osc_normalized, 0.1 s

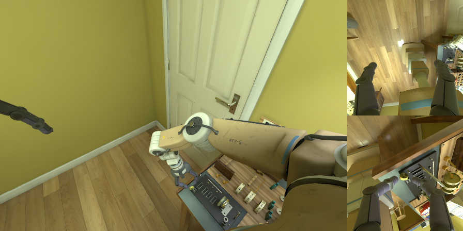R 316 -264 42, -36 -28 -89, -23 -89 38, 31, tips 0 -24 146, 0 23 147. L 400 161 530, 0 0 -100, 0 -100 0, 126, tips 0 75 146, 0 -74 147. Base. Head -30 40. Camera 90 -43 739, 66 -38 -65, -50 -87 0

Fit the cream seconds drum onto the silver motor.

[-0.004, -0.001, 0.001, -0.001, 0.001, -0.010, 0.52, 0.000, 0.000, 0.000, 0.000, 0.000, 0.000, 0.000, 0.000, 0.000, 0.000, 0.000, 0.000, -1.00, 0.000, 0.000, 0.000, 0.000, 0.000, 0.000, 0.000, 0.000, 0.000, 0.000, 0.000]
